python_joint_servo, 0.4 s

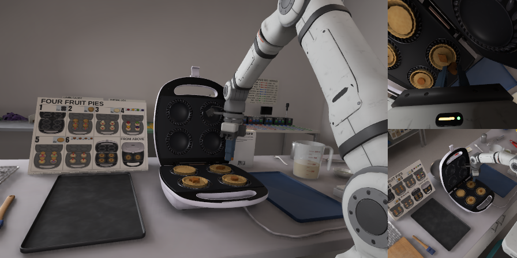R joints 8 33 92 0 55 -53, 631 -83 115, 1 0 -100, 70 -71 1, 22. Torso joints 531. Base. Camera -102 352 327, 92 -37 -15, -36 -93 7
arm.servo_j([0.146, 0.572, 1.601, 0.005, 0.958, -0.927])
arm.gripper.move(0.022)
torso.move(0.531)
base.move(0.000, 0.000, 0.000)

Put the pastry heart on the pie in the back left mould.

arm.servo_j([-0.058, 0.552, 1.583, 0.006, 1.000, -1.290])
arm.gripper.move(0.020)
